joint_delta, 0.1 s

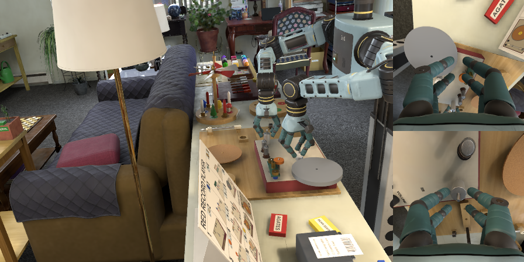R joints 73 24 -96 103 -108 81 -91, 390 -28 107, -1 0 -100, 99 -13 -1, 30, tips 19 -23 131, 19 23 131, -19 21 130, -19 -21 131. L joints 110 80 -124 134 -97 77 69, 340 276 179, -1 -2 -100, 96 27 -1, 14, tips 18 15 131, 19 -15 131, -19 -15 131, -19 14 131. Torso joints 754. Base. Camera 589 1355 772, 6 -91 -42, -100 -2 -10

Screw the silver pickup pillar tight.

R533485472471527474089493t500504501i500495500m500497501r500503501 L500500500500500500500499t500500500i500501499m500501499r500500500 B500500500
